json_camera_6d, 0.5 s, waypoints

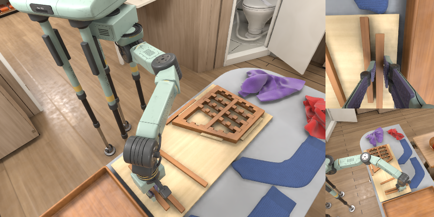R -30 270 684, 9 68 73, -75 53 -40, 17. Camera 735, -9 -67 -74
{"arm": {"position": [-0.030, 0.270, 0.684], "rotation": [0.661, 0.509, -0.552, -0.745, 0.533, -0.401], "gripper": 0.017}}

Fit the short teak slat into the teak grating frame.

{"arm": {"position": [0.056, 0.179, 0.713], "rotation": [0.259, 0.696, -0.670, -0.962, 0.246, -0.117], "gripper": 0.000}}
